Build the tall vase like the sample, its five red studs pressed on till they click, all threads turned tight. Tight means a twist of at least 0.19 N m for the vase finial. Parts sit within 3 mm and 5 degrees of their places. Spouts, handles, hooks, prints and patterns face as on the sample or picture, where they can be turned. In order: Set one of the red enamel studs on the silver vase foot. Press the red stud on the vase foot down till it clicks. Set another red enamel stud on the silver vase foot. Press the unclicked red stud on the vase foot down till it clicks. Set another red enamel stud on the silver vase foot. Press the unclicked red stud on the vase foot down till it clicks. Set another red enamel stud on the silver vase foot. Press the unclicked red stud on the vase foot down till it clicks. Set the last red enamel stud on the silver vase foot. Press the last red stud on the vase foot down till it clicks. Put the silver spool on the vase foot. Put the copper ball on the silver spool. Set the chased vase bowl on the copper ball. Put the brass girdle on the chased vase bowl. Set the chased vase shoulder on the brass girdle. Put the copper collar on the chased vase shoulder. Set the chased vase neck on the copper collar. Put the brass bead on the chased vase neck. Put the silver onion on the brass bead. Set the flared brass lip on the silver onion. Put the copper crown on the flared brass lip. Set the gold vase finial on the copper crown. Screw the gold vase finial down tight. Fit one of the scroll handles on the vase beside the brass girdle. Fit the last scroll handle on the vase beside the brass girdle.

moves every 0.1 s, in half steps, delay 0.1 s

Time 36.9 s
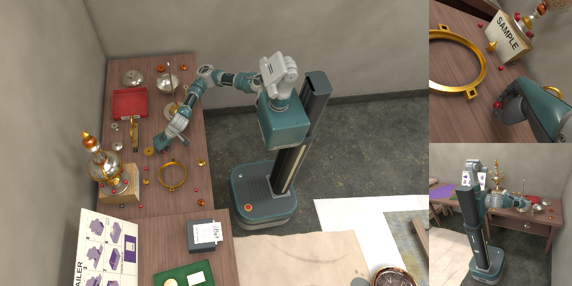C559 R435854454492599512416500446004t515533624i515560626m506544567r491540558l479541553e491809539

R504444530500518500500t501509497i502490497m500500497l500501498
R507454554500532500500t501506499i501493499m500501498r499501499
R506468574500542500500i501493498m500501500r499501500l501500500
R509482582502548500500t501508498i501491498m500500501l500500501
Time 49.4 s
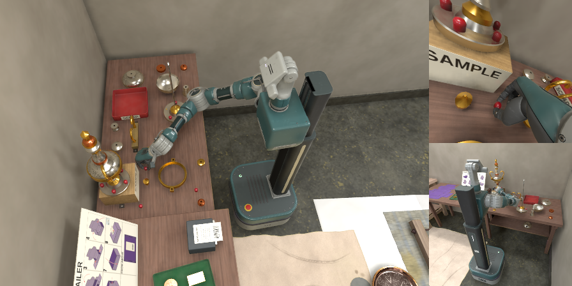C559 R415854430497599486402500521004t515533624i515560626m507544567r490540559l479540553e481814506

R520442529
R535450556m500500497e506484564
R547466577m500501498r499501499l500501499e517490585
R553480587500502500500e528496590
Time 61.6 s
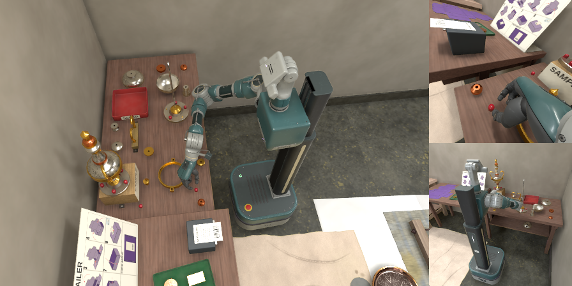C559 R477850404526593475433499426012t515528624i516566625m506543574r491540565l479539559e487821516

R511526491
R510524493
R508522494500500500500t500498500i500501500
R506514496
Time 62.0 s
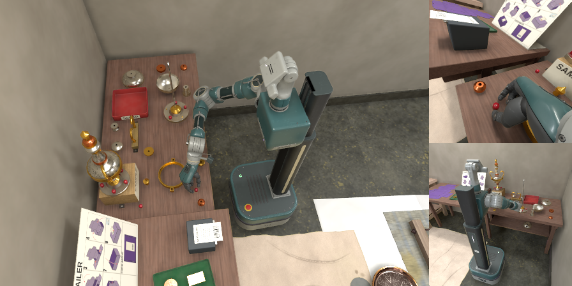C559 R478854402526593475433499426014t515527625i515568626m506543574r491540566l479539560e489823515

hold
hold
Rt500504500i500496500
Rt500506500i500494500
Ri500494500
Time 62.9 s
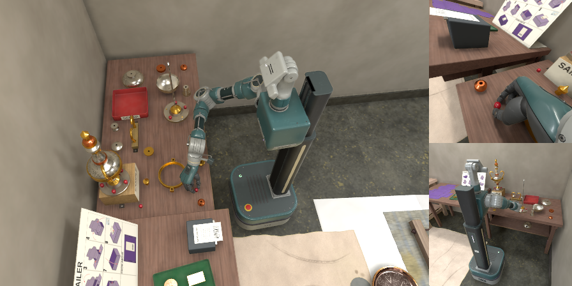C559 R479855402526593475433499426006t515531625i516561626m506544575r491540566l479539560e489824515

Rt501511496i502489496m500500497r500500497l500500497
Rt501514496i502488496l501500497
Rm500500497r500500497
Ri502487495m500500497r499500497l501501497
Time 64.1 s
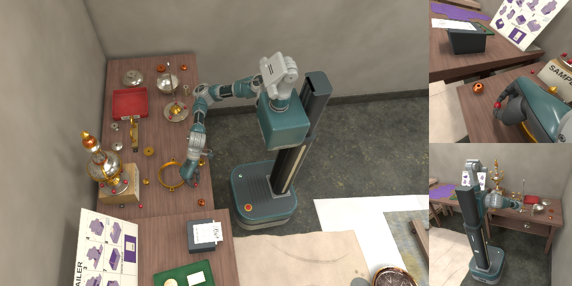C559 R478846410525593474430499429005t515532624i516560626m507544565r490541557l479540552e488820522

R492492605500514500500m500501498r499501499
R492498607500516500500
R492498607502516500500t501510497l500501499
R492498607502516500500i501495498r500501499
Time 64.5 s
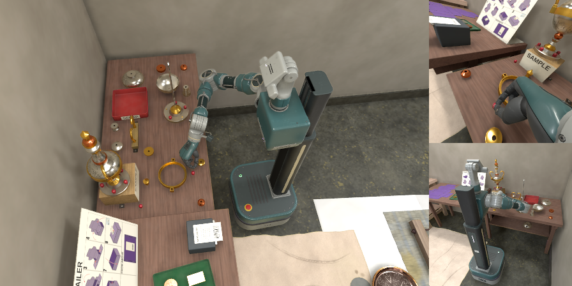C559 R476845430522593471423498436000t516540622i517551623m507545563r490542557l478541551e495817538

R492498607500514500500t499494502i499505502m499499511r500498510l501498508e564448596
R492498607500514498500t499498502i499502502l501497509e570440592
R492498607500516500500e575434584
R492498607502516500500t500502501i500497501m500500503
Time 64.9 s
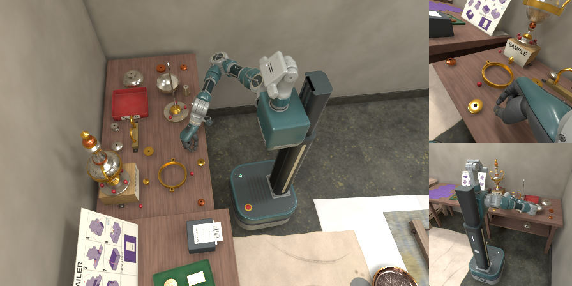C559 R473845456518593469415499447000t515538624i516554625m506544573r490540566l479539559e513803563

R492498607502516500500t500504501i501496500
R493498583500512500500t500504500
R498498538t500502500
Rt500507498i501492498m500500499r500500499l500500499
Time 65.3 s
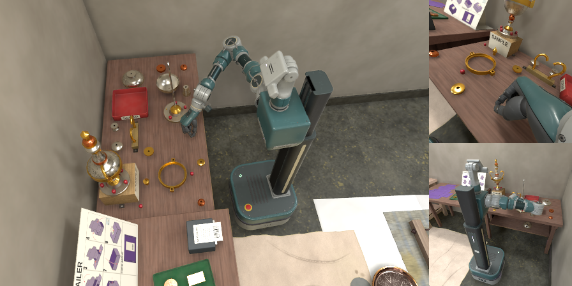C559 R472845473516593467411499454000t515540625i517552626m506543574r490540566l479539560e525792572

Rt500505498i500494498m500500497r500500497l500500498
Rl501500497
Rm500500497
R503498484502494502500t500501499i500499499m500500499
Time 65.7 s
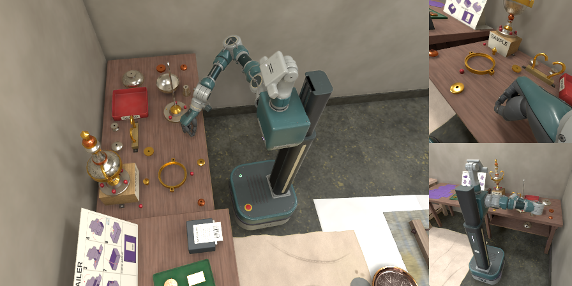C559 R472845473516593468411499454000t515540624i517551626m506544571r490540564l479539557e525791572

R502498464504488502500t500492500i499509501m500500501r500500501l500500501
R500498438506480504500t500485500i498519501m500500503r500500502l500500502
R499496420508472506500t500485500i498517500
R500496406510466507500i499511499m500500502r500500502
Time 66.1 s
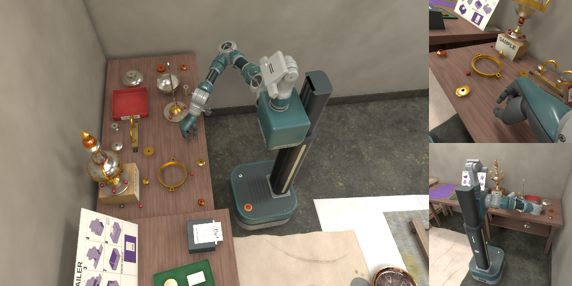C559 R472844464517595472417499444008t515531624i515563626m506544573r490540565l479539558e519797568

R502496398511464509500l500500501
R502494394511464511500
R502494396511464511500e420524407
R502494402509466509500
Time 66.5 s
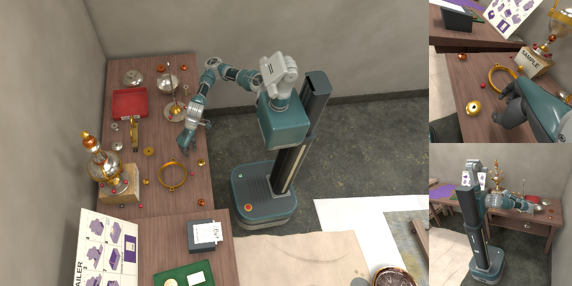C559 R471844443516597485435499424018t515524624i515569625m506544574r490540566l479539559e501808551

R503496412507470510500
R502496430504476508500
R501498452502482506500
R502498474500490504500
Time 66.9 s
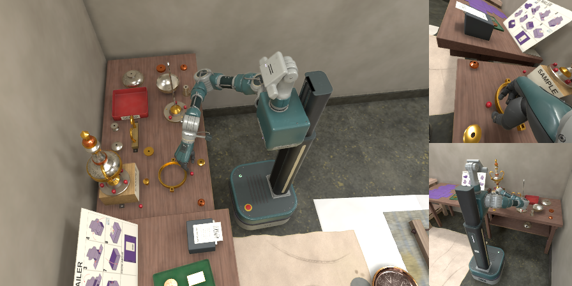C559 R471843425513599493453500412018t515524624i515570625m506544574r490540566l479539559e488811531

R503500490
hold
hold
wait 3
R504520498t500501500i500499500
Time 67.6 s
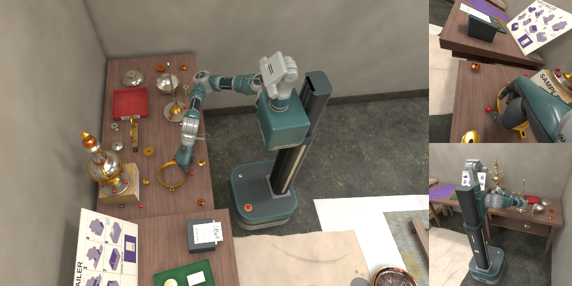C559 R471843424512599493454500411018t515524624i515570625m506544574r490540566l479539559e487811530

R506542498t501505499i501495499m500500499r500501499l500501499
R508548496t500502500i500498500m500500501r500501500l500501500
R506542496t500503500i500497500m501500500
R506534496t500499501i500501501m500500501
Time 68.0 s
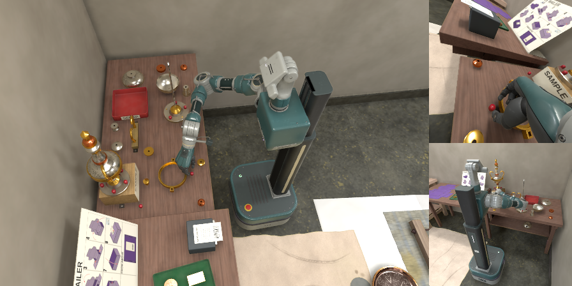C559 R472851423512599493454500411014t515527624i515567625m506543574r490541566l478539559e489815530

R506528498t500503500i500497500m500500499
R504516498t500499500i500501500m499500500l501499500
R502504498500500502500t500499500
hold
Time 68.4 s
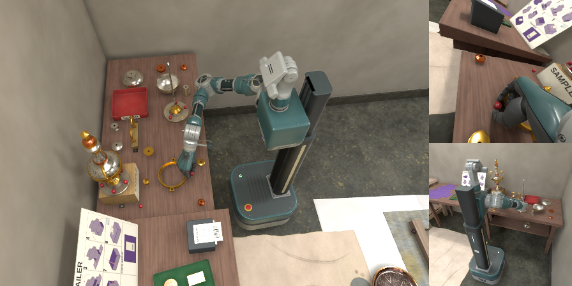C559 R473856423512599493454500411013t515527624i516566625m506543574r490541566l479539560e490817530

Rt500502500i500498500
R502500500t500505500i500496500
hold
Rt500504500i500496500
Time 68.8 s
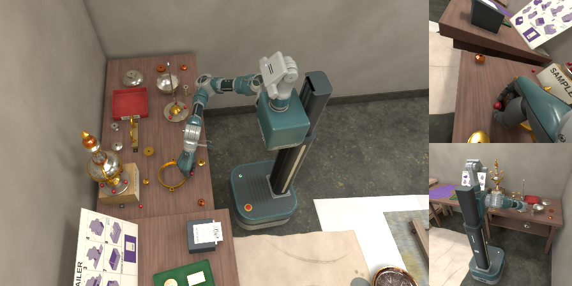C559 R473856423512599493454499411009t515530624i516564625m506543574r490541566l479539559e490817530

Rt500504500i500496500
Ri500495500
Rt500500499i500499500
Rt500505498i500494498m500500499r500500499
Rt501510497i501490496m501500497r500500497l500500498
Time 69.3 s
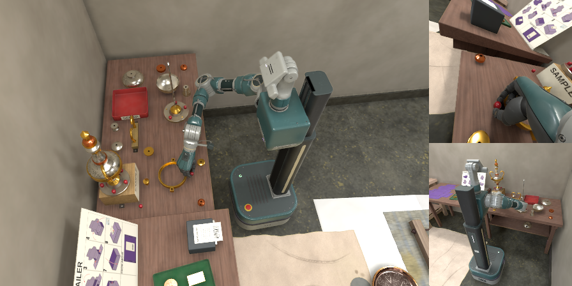C559 R473856423512599493454499411006t515531624i516562626m506543574r490541566l479539559e490817530

Rt501513497i502488496l501500497
Rm500500497r500500497
Rm500500497r500500497l501501497
Rt501512496m500500497r500500497
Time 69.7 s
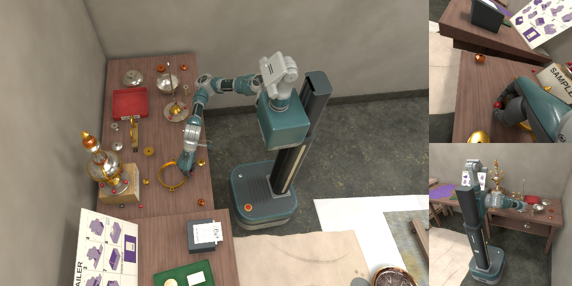C559 R473856423512599493454499411004t515533624i516560625m506544571r490540563l479539557e491817530

Rm500500497r500500497l500500498
Rm500500497r500500497l500500498
R502494498
R502474500m500500497r500501497l500501498
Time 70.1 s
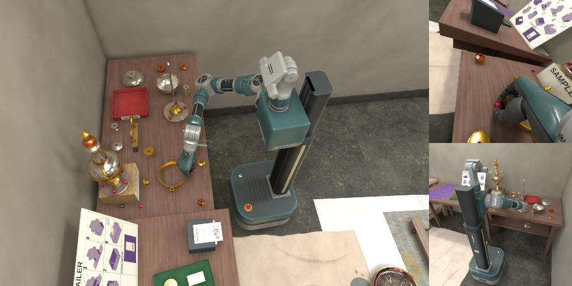C559 R473856423512599493454499411004t515533624i516561625m507544567r490540559l479539554e490817530

R502452508500502500500
R500444538500508500500
R500450570500512500500t502511497m500501498r500501499l500501499
R502462592500516500500e537460588
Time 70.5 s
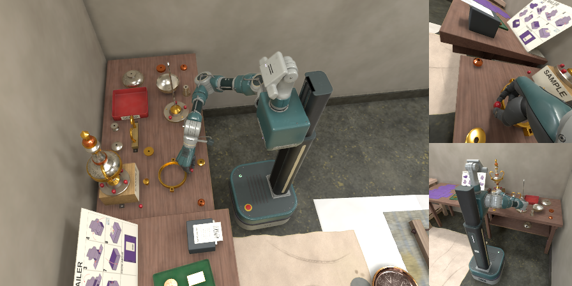C559 R472846429511599493451499413004t515533624i516561625m507544565r490541557l479540552e492812537

R502474602500520500500e552458595
R500480606500520500500r499501499l500501499e564456596
R501482608500520500500
R501482608502520500500
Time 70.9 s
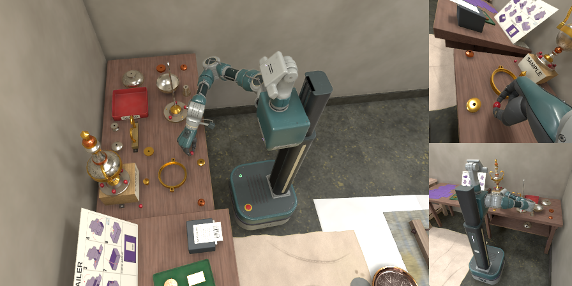C559 R472841448510599491441499420005t516533624i516560625m507545563r490542557l478541551e501805552

R502482606502520500500
R500482606500518498500
R501482608500516498500
R499482608502514500500
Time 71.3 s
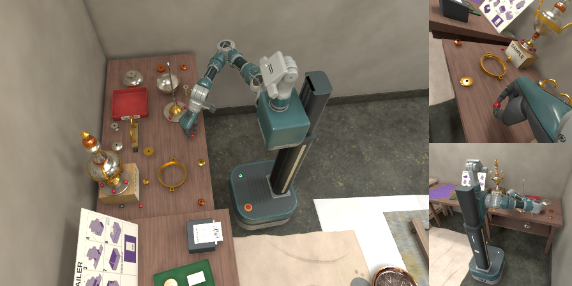C559 R472838471509599489430499429005t516533624i516560625m507545563r490543556l478542551e519792569

R498484606502512500500
R496486606500508500500
R497488608500506500500
R497490608
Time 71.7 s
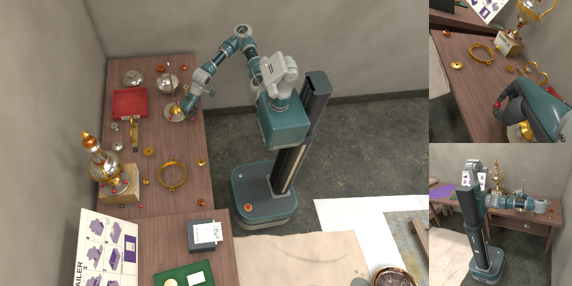C559 R472835495509599489424499435005t516533624i516560625m507545563r490543556l478542551e539776578

R497492608502500500500
R495492609502496500500
R492494607500492500500e542486501
R486498605500488500500
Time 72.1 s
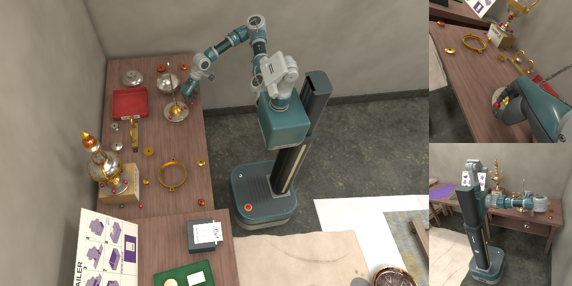C559 R470833519509599489423500436005t516533624i516560625m507545563r490543556l478542551e553764579

R474500600502484500500
R448508571502476500500
R424514535500472502500
R413518485500472500500
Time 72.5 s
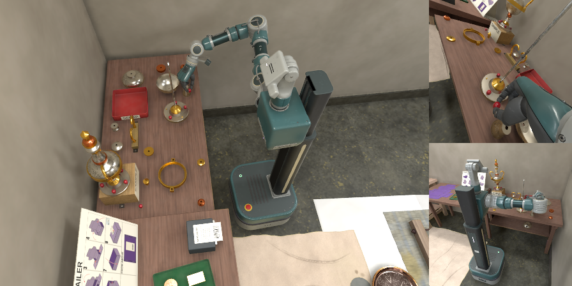C559 R462834540510599490433499425005t516533624i516560625m507545563r490543556l478542551e547771579

R415518447502476500500
R417518427502480502500
R423518425502482502500
R434524434502484500500
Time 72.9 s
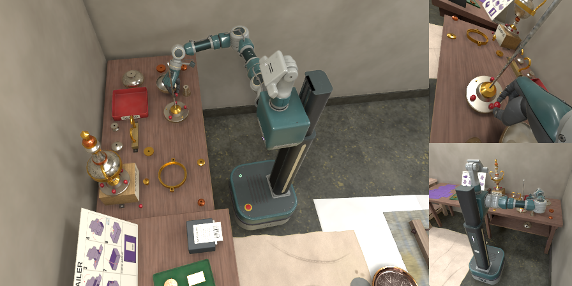C559 R445837532511599492446499416005t516533624i516560625m507545563r490543556l478542551e530782575

R449532447500488500500
R472540470500492502500
R491540489
R500526498
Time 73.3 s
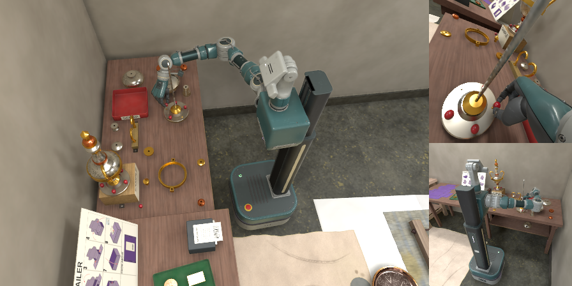C559 R434846520512599494454500411005t516533624i516560625m507545563r490543556l478542551e515791567

R502508498
hold
hold
hold
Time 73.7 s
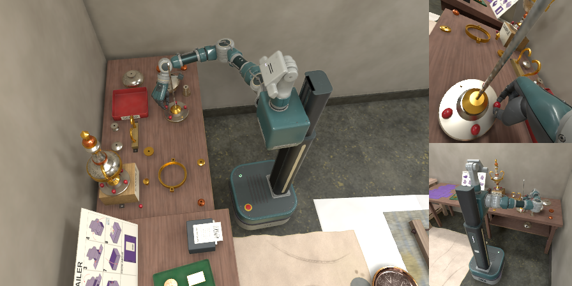C559 R434848520512599494454500411005t516533624i516560625m507545563r490543556l478542551e515792567

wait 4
R502496498
hold
hold
hold
R500508496
R500516496
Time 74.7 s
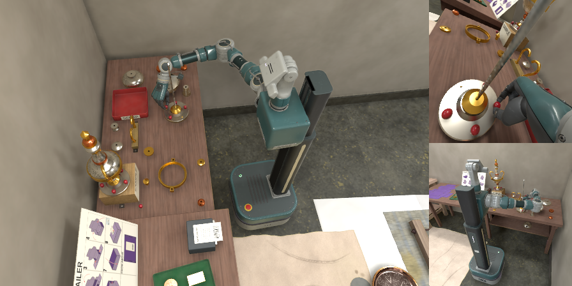C559 R434847520512599494454500411005t516533624i516560625m507545563r490543556l478542551e515792567

R500516496
R502510496t501509497i501492497e496498498
R502506498t500503499i500497499
Rt500499500i500501500
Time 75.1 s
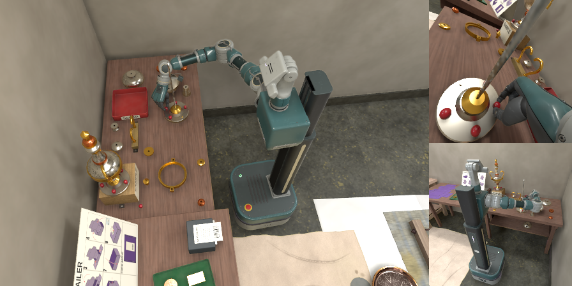C559 R433851520512599494454500411005t516533624i516560625m507545563r490543556l478542551e514792567

Rt500499500i500501500
R502500498t500498500i500502500
Rt500498500i500502500
Rt500497500i500503500
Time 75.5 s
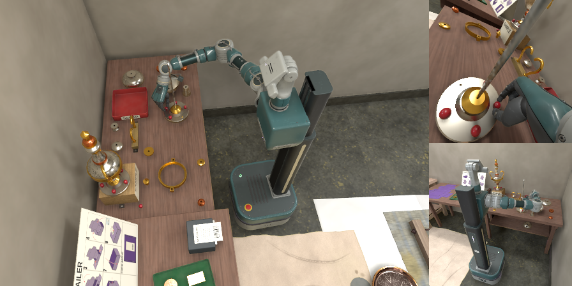C559 R433851520512599494454500411008t516530624i516562625m507545563r490543556l478542551e514792567

Rt500498500m500500501
R502494498m500499505r500498503l500499501
R504480498t499499500i499501500m500500506r500498506l501498505
R504468500m500500506r500499505l500498504
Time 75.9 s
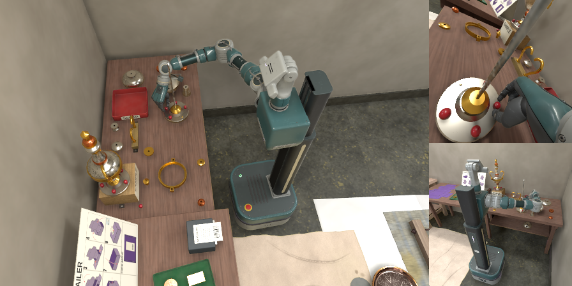C559 R433850520512599494454500411012t516528624i516565625m507544567r490541559l478541552e514792567

R504476500m500500502r500500503l501498506
Rm500500502r500500502
R502498498m500500502r500500502l501500504
Rt500502500i500498500m499499505r500499504
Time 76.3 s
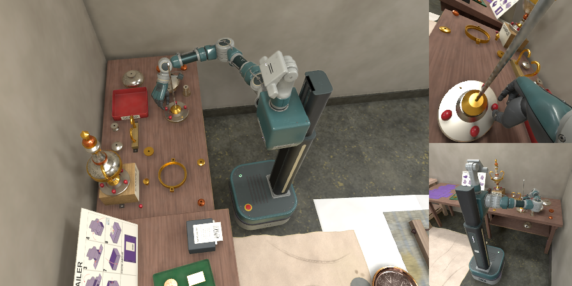C559 R433847520512599494454500411012t515528624i515566625m507544570r490541563l479539558e515791567

Rt500504500i500496500
Rr500500502l500500501
Rt500504500i500496500
Rt500503500i500496500
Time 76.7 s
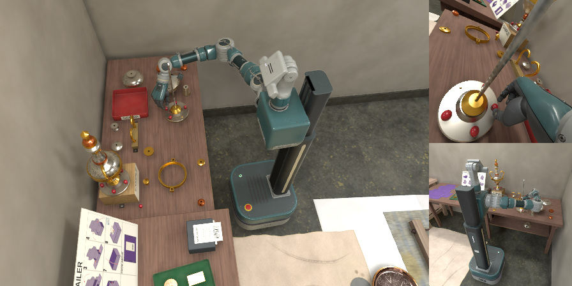C559 R433847520512599494454500411006t515532624i515562625m506543574r490540566l478539560e515791567

Rt500503500i501496500
Rt500503500i501495500
Rt500503500i501495500
Rt500503500i500495500
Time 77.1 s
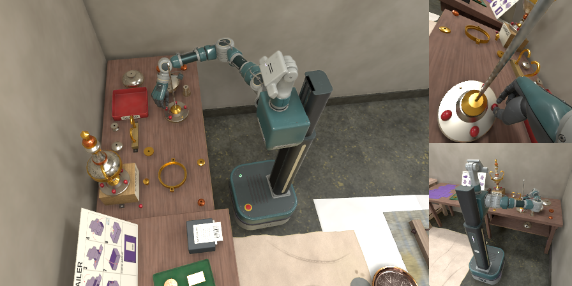C559 R433847520512599494454500411000t515535624i516557626m506543574r490540566l478539560e515791567

Rt500504500i500495500
Ri500495500
Rt500504500
Rt499504500
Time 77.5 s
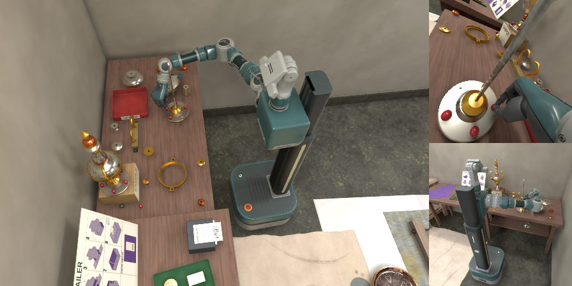C559 R433847520512599494454500411000t515539624i517552626m506543574r490540566l478539560e515791567

hold
Rt500503499i500497499
Rt501505498i501495498m501500498r500500498l501500498
Rm501500497r500500497l501500497
Rt500505499i500498499m500500497
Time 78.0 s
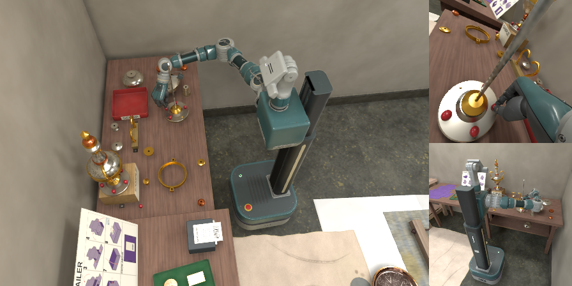C559 R433847520512599494454500411000t515539625i517549625m506543574r490540565l479539559e515791567

Rt500505499
hold
Rt500504499i500501500m500500501r500500501l500500501
Rr500500502
Ri500502501m500500502
Rl500500501
Ri500501500
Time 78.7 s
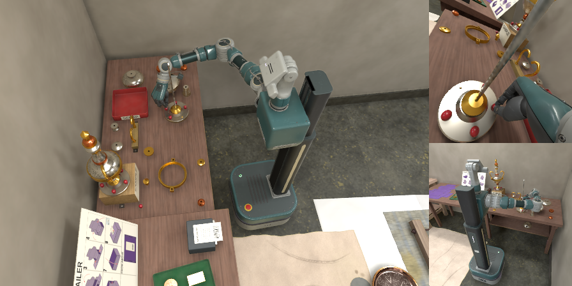C559 R433847520512599494454500411000t515539625i517551626m506543573r490540565l479539558e515791567

Rt501506498i501496498m500500499r500500499l500500499
R502506500m500500497r500501498l500500498
R502514500t500502499i500501500
R502522498t500503499m500501500r500501500l501500500
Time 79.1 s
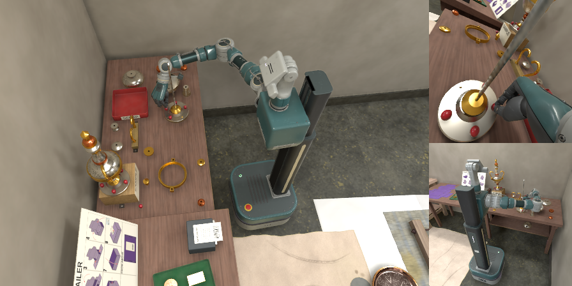C559 R433848520512599494454500411000t515538625i518549625m506543571r490540563l478539557e515791567

R502522498t501504499i499500500m500500502r500500501l501500501
R502532500t501509498i500498499
R502540502t501512496i501495498m500500499r500500499l500500499
R504542504t501512497i500496499m500500497r500500498
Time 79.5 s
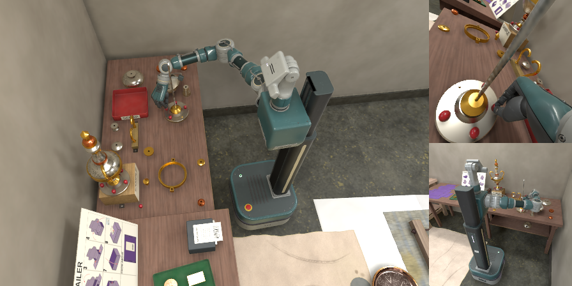C559 R433849519510599493454498411000t515536625i518547624m506543573r490541564l479539558e514792567

Rt501511497i500498499
Rt501513497i500497499l500500499
Rt501512497i500498499
Rt502522493i502488495m500500497r500501497l501501498
Rt501511497i500499500m500501498r500501498
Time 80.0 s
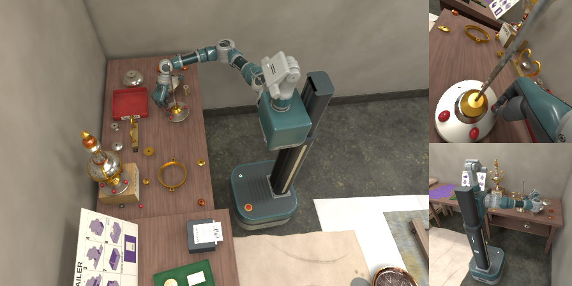C559 R433849519510599492454498411000t515536626i517546624m506543570r490541562l478539556e514792567

Rt501512497i500497499m500501498r500501498l500501498
Rt499505499i498504501m500500502r500500502l500500501
Rm500500504r500499503l500499503
Rt501521493i503484493
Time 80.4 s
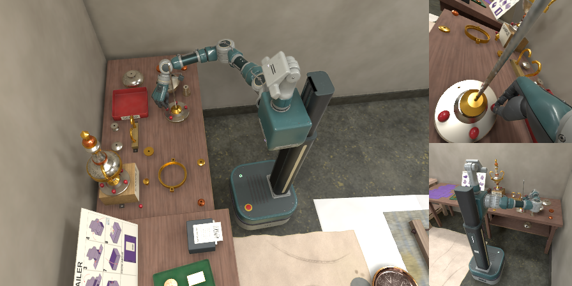C559 R433849519511599492454498411000t516537626i517549625m506544568r490541561l479540555e514793567

Rt500514496i502489496m500500499r500500499l501500500
Rt499512496i501491496
hold
hold
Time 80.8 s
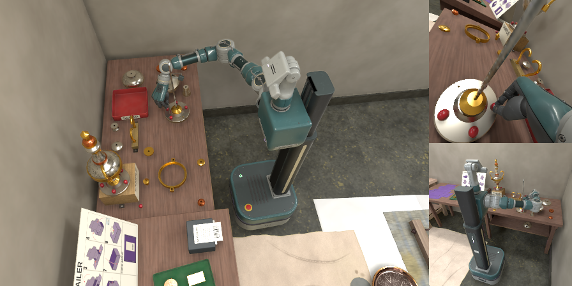C559 R433849519511599492454498411000t517537626i518549625m506544569r490541562l479540556e514793567

hold
hold
hold
hold
hold
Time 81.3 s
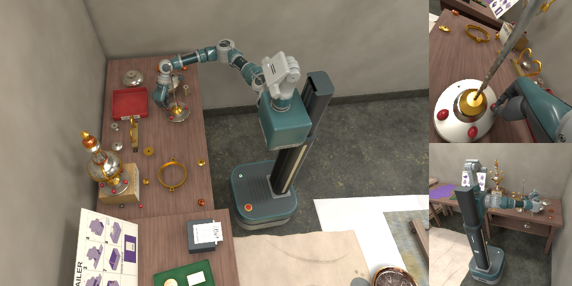C559 R434849519511599492454498411000t517536626i517549625m506544568r490541561l479540556e514793567

hold
hold
hold
hold
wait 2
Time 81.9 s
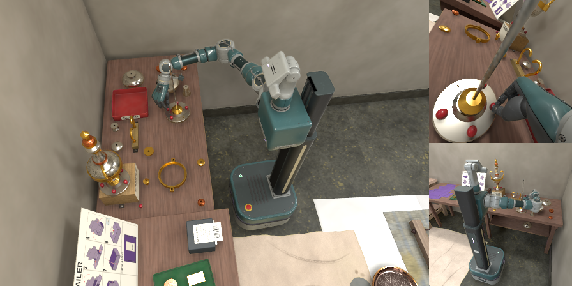C559 R434849519511599492454498411000t520537625i517550625m506544568r490541561l479540556e514793567

hold
hold
hold
hold
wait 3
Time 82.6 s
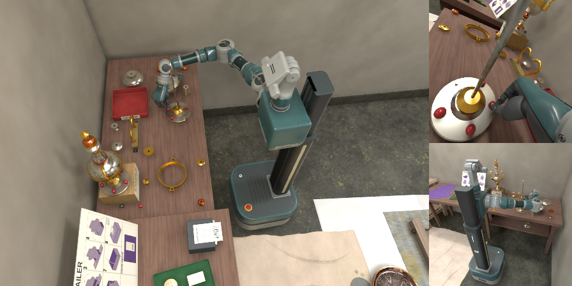C559 R433850520511599493454499411000t524539625i517550625m506544568r490541561l479540556e514793566

hold
hold
R503498490i502491497
R506464492500498500500t494511497l500500499
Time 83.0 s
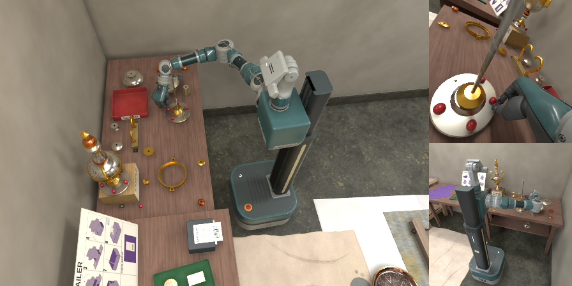C559 R433852521512599494454500411000t521540625i517549625m506544568r490541561l479540556e514793567

R512432503500494502500t495512496i502489496m500500499r500500499
R527414522500490502500t496512496r500500498
R545428549500482504500t495505498i500496498m501500500r499500500
R558448569500472504500t495493499i499511501m500500504r500500502l500500502
